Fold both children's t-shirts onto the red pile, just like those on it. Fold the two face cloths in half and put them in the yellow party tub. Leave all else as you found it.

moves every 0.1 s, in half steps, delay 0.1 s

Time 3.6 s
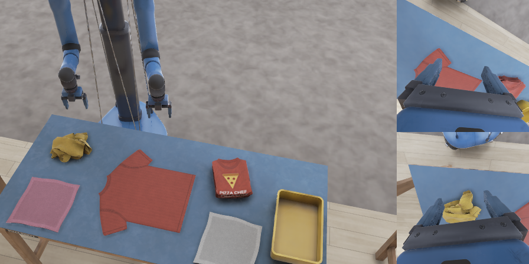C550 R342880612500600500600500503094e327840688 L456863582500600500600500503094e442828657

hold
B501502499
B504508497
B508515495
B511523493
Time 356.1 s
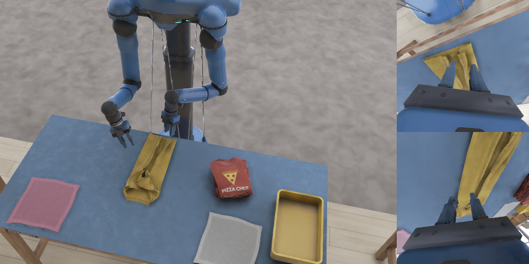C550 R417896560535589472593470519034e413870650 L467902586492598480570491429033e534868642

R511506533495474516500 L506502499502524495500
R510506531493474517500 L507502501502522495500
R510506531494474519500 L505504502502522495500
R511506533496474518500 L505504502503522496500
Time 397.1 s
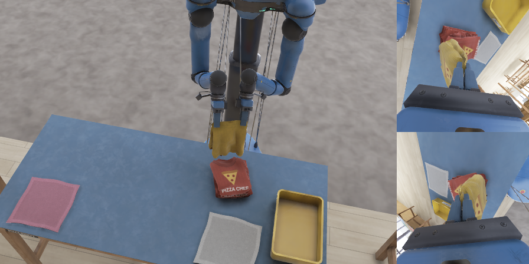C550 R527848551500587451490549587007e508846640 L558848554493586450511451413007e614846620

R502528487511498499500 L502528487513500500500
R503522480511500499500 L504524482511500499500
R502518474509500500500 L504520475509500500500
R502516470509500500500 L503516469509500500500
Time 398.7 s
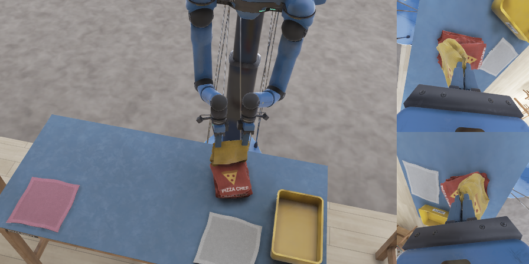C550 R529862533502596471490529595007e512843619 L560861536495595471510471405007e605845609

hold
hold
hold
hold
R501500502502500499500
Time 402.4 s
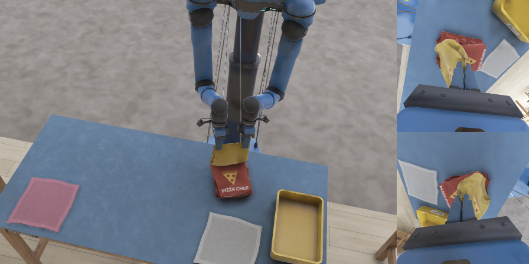C550 R529864530502597475490525596007e513842616 L561864532495596474510475404007e604845607

R504520475509500500500 L506520474509500500500
R504520475507500501500 L504518475509500500500
R503520476507500501500 L504520477507500501500
R503520476508500498500 L504520475506500499500
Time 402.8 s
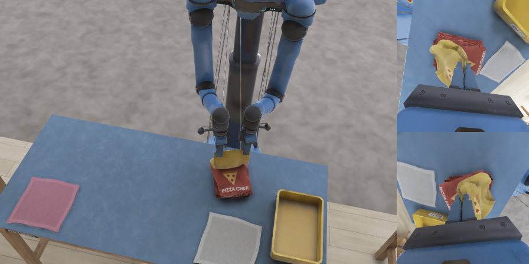C550 R531869523502598481490519598007e514839609 L562869527495598480510481402007e602844602

R503520476506500499500 L504520475508500498500
R503522476507500501500 L503522476507500501500
R503522476507500501500 L504522477507500501500
R504520477506500499500 L504522477506500499500
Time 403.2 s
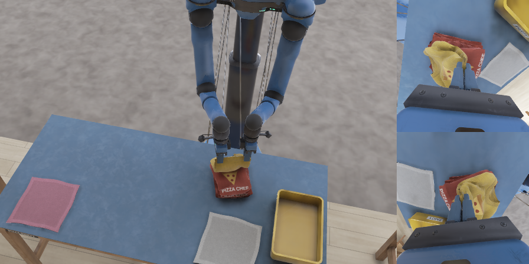C550 R531874518502599487490513599007e515836602 L563874521495599486510486401007e601842597

R502522478508500498500 L503522476506500499500
R502522478506500499500 L502524478509500500500
R502524478507498501500 L502524478507498501500
R504524477507498501500 L505524479506500499500
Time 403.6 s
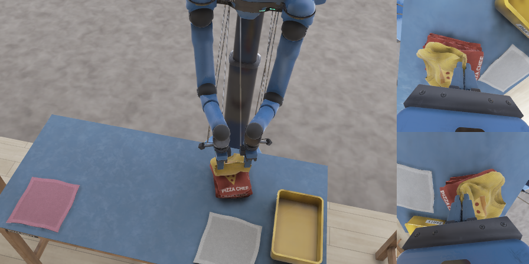C550 R532879513503600493490508599007e515833596 L563879516496600492510492401007e599841591

R503524480507500501500 L503524480508500498500
R504526482506500499500 L503526480507500501500
R504526482508500498500 L503526480507500501500
R501524481506500499500 L504526482506500499500
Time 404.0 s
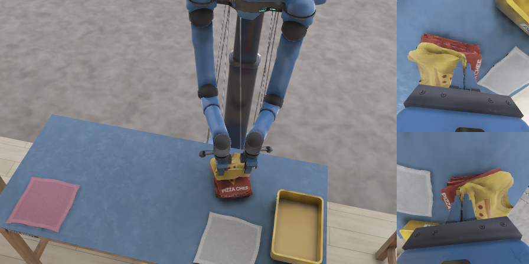C550 R533885508504600498490502599007e516828589 L564885511496600497510498401007e598839586

R501524481504500500500 L502524483506500499500
R502524483504500500500 L502524483
R503522485504500500500 L503522485504500500500
R501518490504500500500 L503518489
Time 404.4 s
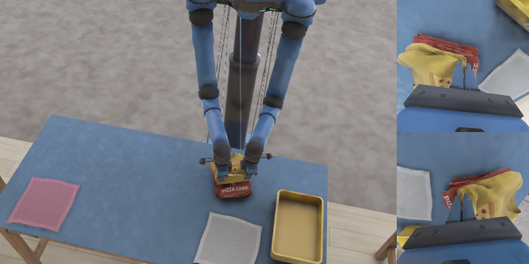C550 R533891504504600503490498599007e517822582 L565891507497600501510502401007e597836581

R501512493 L502512492
hold
R500500500
hold
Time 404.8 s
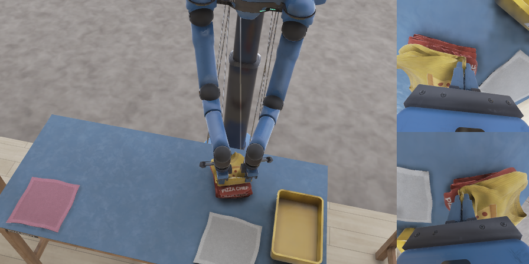C550 R533893503504600504490496599007e518818577 L565893506497600503510503401007e596835579

hold
L500500500
hold
R502500499
R501500497 L501500497
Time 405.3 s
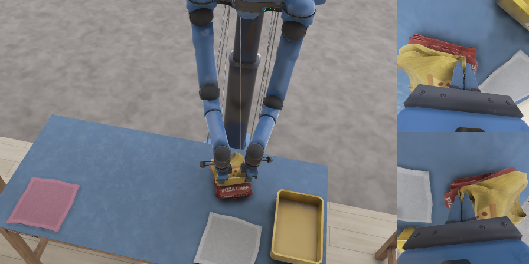C550 R533893503504600504490496599007e518818578 L565893506497600502510503401007e596835579

hold
L500500500
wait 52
R501500502500500500524 L500498500500500500524
hold
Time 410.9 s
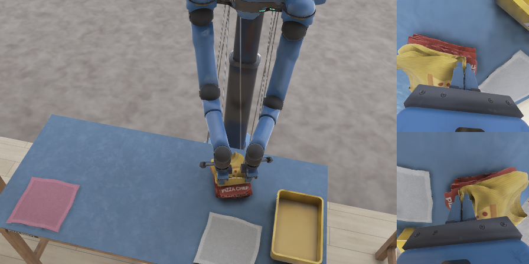C550 R533893502504600504490497599007e518817577 L565893505497600502510503401007e596835578

L501500502
hold
L500500500
hold
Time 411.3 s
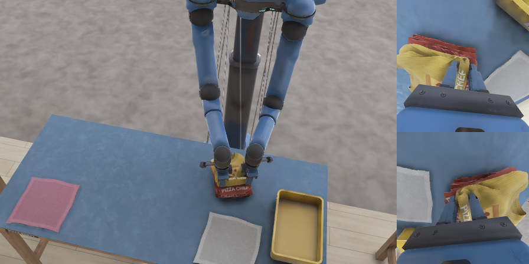C550 R534893503504600504490496599031e518817577 L565893506497600502510503401031e596835579

hold
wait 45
R500496496498500501500 L500498496498500501500
R499492485489500501500 L501494486491500500500
R501490472480500502500 L502490474482500501500
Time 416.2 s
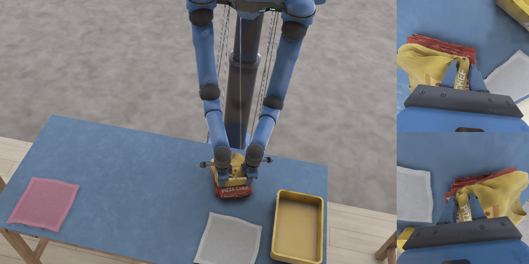C550 R534893502504600502490498599031e518817577 L565893504496600501510501400031e596835578

R503490464476502502500 L502488467476500502500
R505488459471502502500 L503488460471500502500
R503490455471500502500 L505490454473500501500
R505488459476500502500 L504486457476500502500
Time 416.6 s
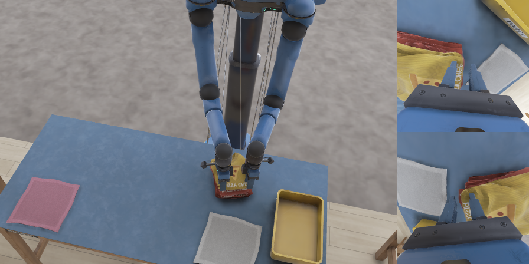C550 R534891493502598483491517598031e518821581 L566891496495598482510483402031e597836581

R504480466480500502500 L502480467479500503500
R502468474482500501500 L503470476482500501500
R501456481482500501500 L501458481485500501500
R500456488487504500500 L501454486488498502500
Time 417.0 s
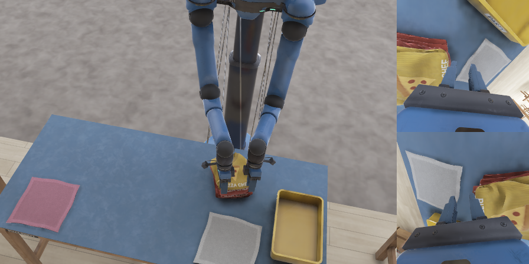C550 R535885486502595468491532594031e519822582 L566885489494595468510468406031e598837582

R497464495492512498500 L508462489492492507500
R490470499493522492500 L514472488497486511500
R480478504497528490500 L519478485500484512500
R470480507497530490500 L525478484502484512500
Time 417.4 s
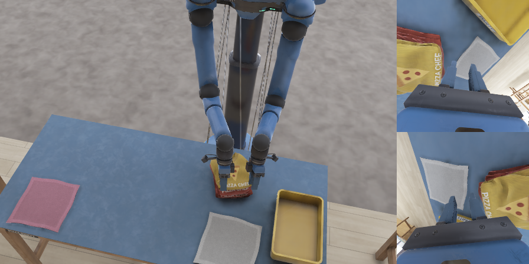C550 R533877485500592462503538592031e518825585 L569877486492592463519465408031e599837583

R462480509497530490500 L531480485503484514500
R455484513497528490500 L534482486500484513500
R450488513497526490500 L537488489501484511500
R455492513498522492500 L535494490501486511500
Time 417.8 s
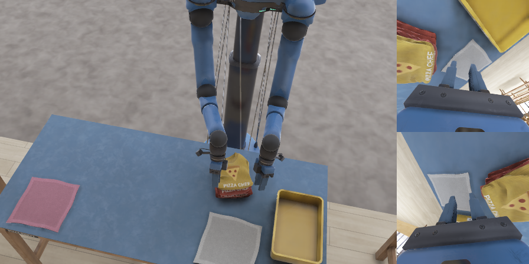C550 R524873487499592460526539588031e515828589 L576873483487592462534468411031e602837581

R465496510499518494500 L527496492500490509500
R477500508498512496500 L519498497500494504500
hold
L502500499
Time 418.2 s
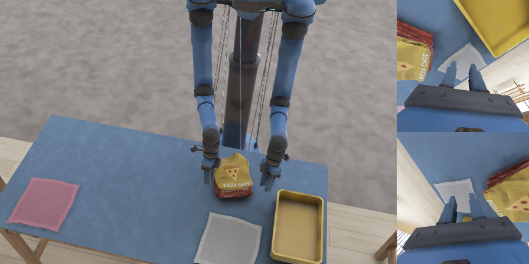C550 R517873489498591459538539584031e512831592 L581873482485591462541471414031e605837580

R500498500
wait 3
L499498503
hold
hold
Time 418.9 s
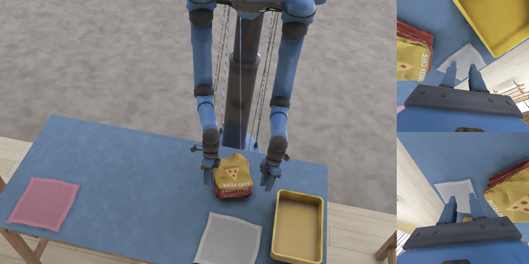C550 R517873489498591459538539584031e512831592 L581873482485591462541471414031e605837580

hold
R500500500 B501504500
B506514500
B512528500
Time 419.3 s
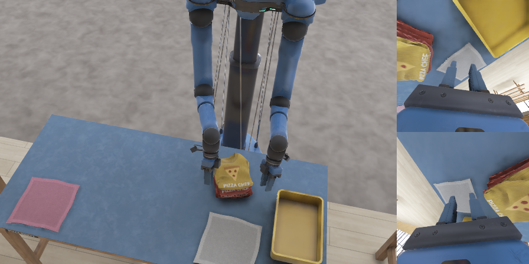C550 R518873489498591459538539584031e512831592 L581872481485591462541470414031e605837580

B517539501
B520545501
B520544501
B516536501
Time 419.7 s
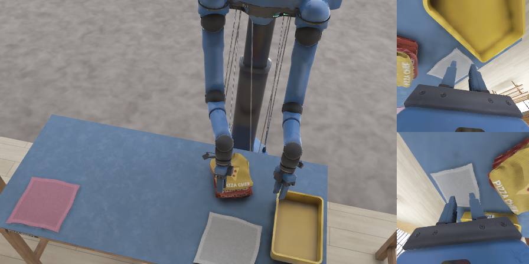C550 R534873477498591459538539584031e526831582 L598873470485591462541471414031e619837570

B509522500
hold
R486494512499500498500 L486488512499500498500
hold
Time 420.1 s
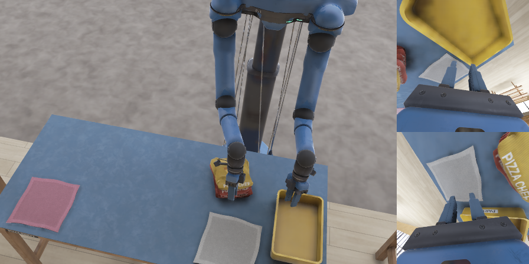C550 R542873471497591459538539584031e536831574 L606873464484591462541471414031e629837563

hold
hold
R510502492
hold
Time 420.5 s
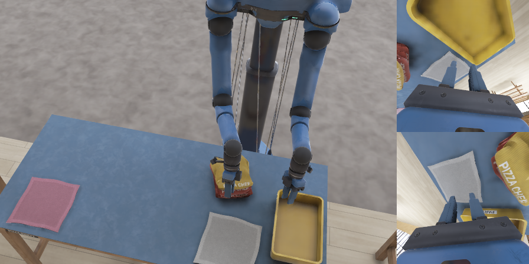C550 R540873472498591459538539584031e535830575 L604872465485591462541471414031e628837564

hold
hold
hold
R491496500504498500497 L487496498503506496497
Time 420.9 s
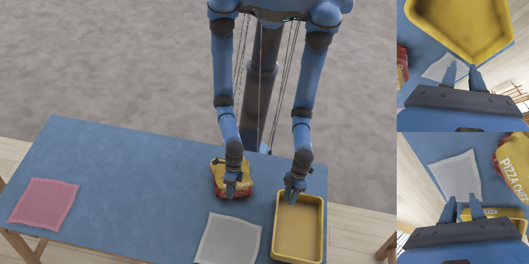C550 R541873472498591459538539584031e535830575 L605872465485591462541471414031e628837563

R487494498510496501500 L476496490508514493500
R479492495514494501500 L466494484513518491500
R471492497518492499500 L457492485515522490500
R467490498520492498500 L452488487515524490500
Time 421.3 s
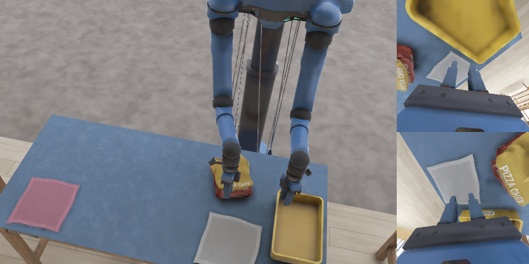C550 R537871472498594467534532588028e534828571 L599871462486594470530475408028e625834558

R468488499519492501500 L452486487514526488500
R469486501519492501500 L454486486514526488500
R470488500519492501500 L454488486514524488500
R471488497519492501500 L456488486514524488500
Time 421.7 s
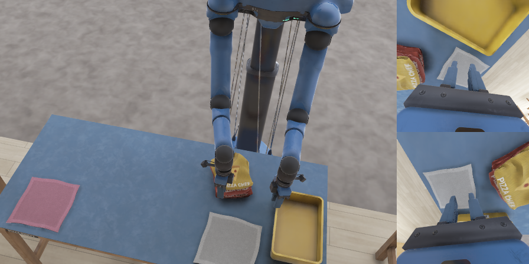C550 R530869471500598481529518594028e531821563 L588869459490598483509484402028e619825546

R471488497519492501500 L456490486515524490500
R471490497516492500500 L458490486515522490500
R474492498516492500500 L459488488512520489500
R479492500512494500500 L470490491510516492500
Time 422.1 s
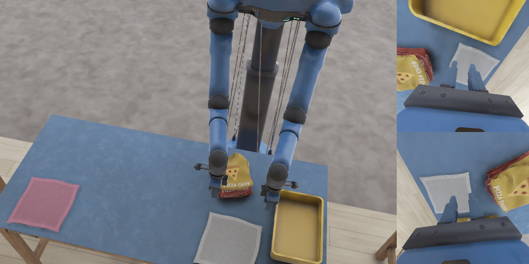C550 R524867471500600494522505597028e527812555 L578867456497600496491496401028e610810534

R487492500507498501500 L479494495505512497500
R495494503504498500500 L491496500502506499500
hold
hold
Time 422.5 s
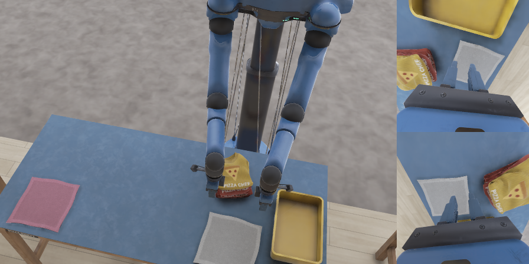C550 R521866471501600500520500598028e526807551 L574866455500600500483500401028e605800529

hold
hold
hold
R500502500 L500502500
R500510500e500510500 L500510500e498504496
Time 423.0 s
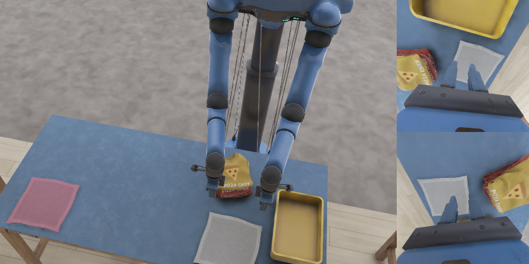C550 R521866471501600500520500598028e526807551 L575866455500600500483500401028e605800529

R500520500e500522500 L500520500e499518498
R500530500e500534500 L500530500e499532498
R500538500e500540500 L500538500e499538498
R500548500e500540500 L500548500e499536498
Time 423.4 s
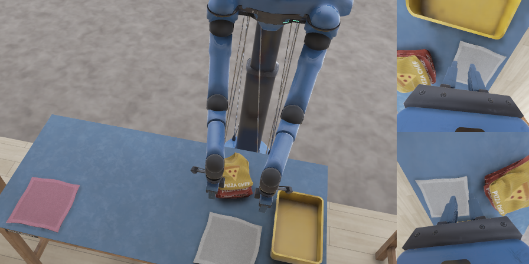C550 R521870471500600500520500598028e526811551 L574870455500600500483500401028e605804529

R500548500e500538500 L500546500e499534498
R500540500e500538500 L500540500e499536498
R501536502e500540500 L501536502e500538500
R501534502e500538500 L501534502e500538500
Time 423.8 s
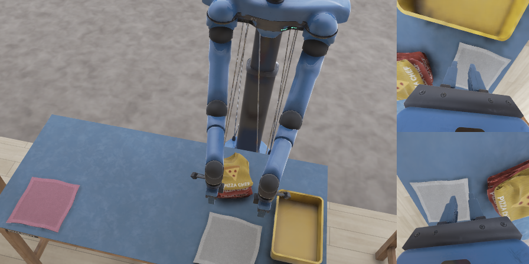C550 R521881471501600500520500598028e526820551 L574881455500600500483500401028e605812528

R500534500e500538500 L500534500e499536498
R500536500e500538500 L500538500e499538498
R500538500e500540500 L500536500e500538500
R500538500e500540500 L500538500e500538500
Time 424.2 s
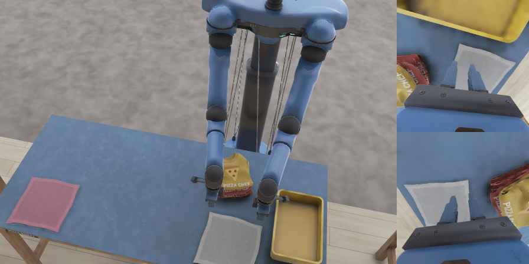C550 R521889471500600500520500598028e526828551 L575889455500600500483500401028e605821528

R500540500e500540500 L501540502e499538498
R500538500e500540500 L501538502e500538500
R500536500e500540500 L500536500e500538500
R500536500e500540500 L500536500e500538500
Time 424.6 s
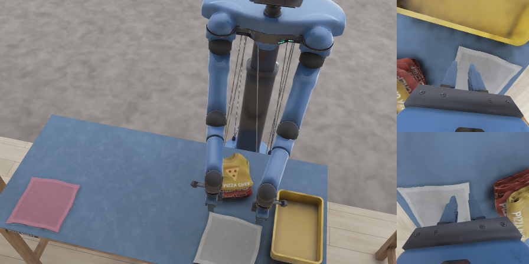C550 R521898471500600500520500598028e526837551 L575898455500600500483500401028e605829528

R501536502e500540500 L500536500e500538500
R501536502e500540500 L501538502e500538500
R500538500e500538500 L501536502e500536500
R500536500e500538500 L500536500e499536498
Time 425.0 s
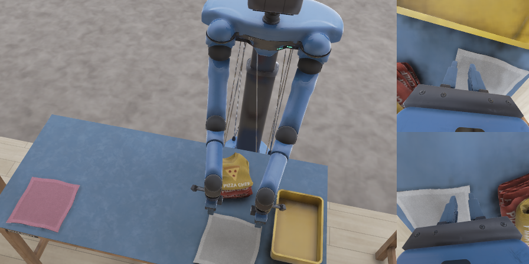C550 R521906471501600500520500598028e526845551 L575906455500600500483500401028e605838528

R500536500e500540500 L500536500e499538498
R500532500e500540500 L499532503e498540501
R500522500e500538500 L498522501e498538501
R500510500e500522500 L500512500e500522500
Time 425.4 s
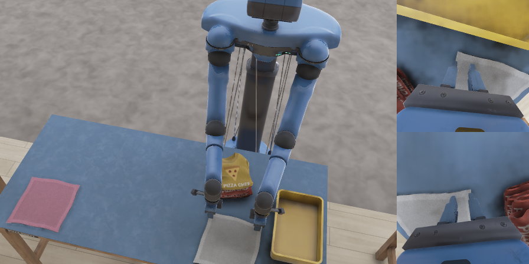C550 R521914471500600500520500598028e526854551 L575914455500600500483500401028e605847529

hold
hold
hold
L501500502
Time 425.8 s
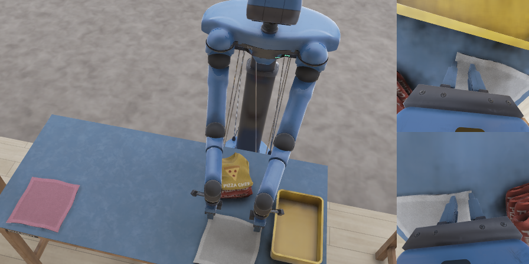C550 R521916471500600500520500598028e526857551 L574916455500600500483500401028e605850529

hold
R501506502 L504504500
R503514505 L508512498502500499500
R506518506501502502500 L510518497
